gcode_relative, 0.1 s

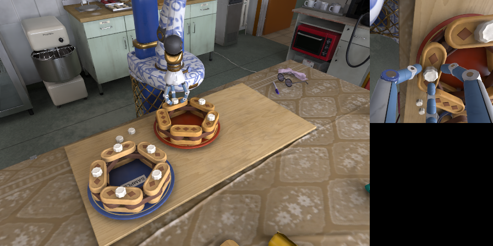R 319 -137 111, 0 0 -100, 94 -35 0, 45, tips 0 -31 147, 26 15 147, -26 15 147. Base. Camera 1100 -638 706, -64 45 -62, 58 81 -1

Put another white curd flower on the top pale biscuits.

G91 G1 X-0.3 Y-5.6 Z9.0 A0.0 B0.0 C-0.8 S45.0
